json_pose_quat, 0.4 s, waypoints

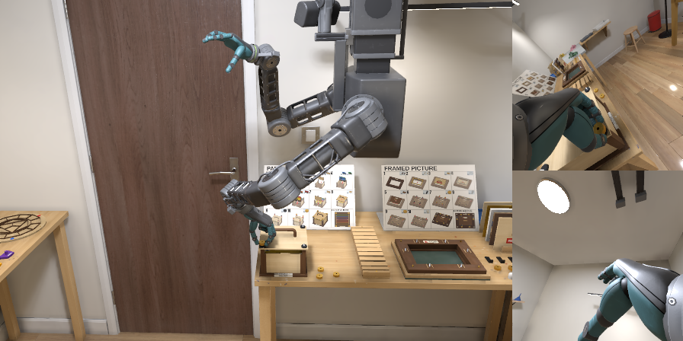R 503 91 834, 53 77 -34, 48 6 88, 96, tips 15 -12 123, 21 106 124, 4 106 125, -13 107 122. L 378 104 147, 1 0 -100, 100 3 1, 20, tips 15 -30 124, 24 -64 125, 6 -65 124, -10 -43 56. Base. Camera 210 1598 992, 11 -93 -35, -99 -11 -3
{"right": {"position": [0.503, 0.091, 0.834], "rotation": [0.067, 0.382, 0.725, 0.569], "gripper": 0.096, "thumb": [0.015, -0.012, 0.123], "index": [0.021, 0.106, 0.124], "middle": [0.004, 0.106, 0.125], "ring": [-0.013, 0.107, 0.122]}, "left": {"position": [0.378, 0.104, 0.147], "rotation": [0.005, 0.697, 0.717, 0.005], "gripper": 0.020, "thumb": [0.015, -0.030, 0.124], "index": [0.024, -0.064, 0.125], "middle": [0.006, -0.065, 0.124], "ring": [-0.010, -0.043, 0.056]}, "base": [0.000, 0.000, 0.000]}

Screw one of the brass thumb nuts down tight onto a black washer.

{"right": {"position": [0.503, 0.091, 0.835], "rotation": [0.072, 0.382, 0.724, 0.570]}, "left": {"position": [0.376, 0.104, 0.147], "rotation": [0.006, 0.312, 0.950, 0.001], "gripper": 0.022, "thumb": [0.016, -0.030, 0.124], "index": [0.023, -0.066, 0.125], "middle": [0.006, -0.067, 0.124], "ring": [-0.010, -0.042, 0.056]}, "base": [0.000, 0.000, -0.001]}
